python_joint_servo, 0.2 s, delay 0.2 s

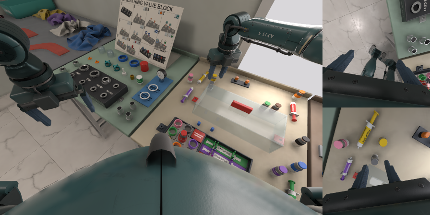R joints 93 34 -99 67 -86 84 24, 581 -246 937, 1 -1 -100, 15 -99 1, 42. L joints 100 72 -92 133 98 -94 85, 325 269 998, -1 1 -100, 41 -91 -1, 110. Torso joints 392. Base. Head 0 52. Camera 104 0 1313, 62 0 -79, 0 -100 0
right.servo_j([1.617, 0.597, -1.732, 1.170, -1.493, 1.461, 0.420])
right.gripper.move(0.042)
left.servo_j([1.743, 1.262, -1.605, 2.313, 1.702, -1.640, 1.476])
left.gripper.move(0.110)
torso.move(0.392)
base.move(0.000, 0.000, 0.000)
head.move(0.000, 0.907)

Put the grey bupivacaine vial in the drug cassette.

right.servo_j([1.554, 0.582, -1.745, 1.159, -1.520, 1.397, 0.429])
right.gripper.move(0.035)
head.move(0.000, 0.905)
